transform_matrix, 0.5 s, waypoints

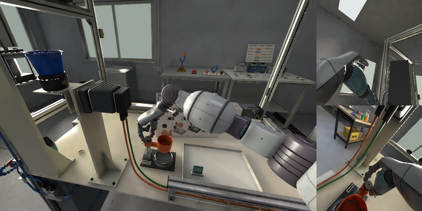R 734 158 155, -1 2 -100, -21 98 2, 2, tips 3 42 154, 40 73 155, 9 55 87. L 294 620 769, 93 27 -25, 0 -68 -73, 119, tips 21 14 152, 30 -130 154, 6 -130 154. Base. Head 10 27. Camera 230 16 600, 88 15 -45, 17 -98 0
right matrix: -0.978 -0.211 -0.009 0.734 -0.211 0.977 0.017 0.158 0.005 0.019 -1.000 0.155; gripper: 0.002; thumb: 0.003 0.042 0.154; index: 0.040 0.073 0.155; middle: 0.009 0.055 0.087
left matrix: 0.369 -0.002 0.930 0.294 -0.678 -0.685 0.267 0.620 0.636 -0.729 -0.254 0.769; gripper: 0.119; thumb: 0.021 0.014 0.152; index: 0.030 -0.130 0.154; middle: 0.006 -0.130 0.154
base: 0.000 0.000 0.000
head: 0.174 0.472

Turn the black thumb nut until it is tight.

right matrix: -0.977 -0.211 -0.009 0.734 -0.211 0.977 0.017 0.158 0.005 0.019 -1.000 0.155; gripper: 0.000; thumb: 0.020 0.044 0.151; index: 0.028 0.070 0.152; middle: 0.009 0.055 0.086
left thumb: 0.021 0.013 0.152
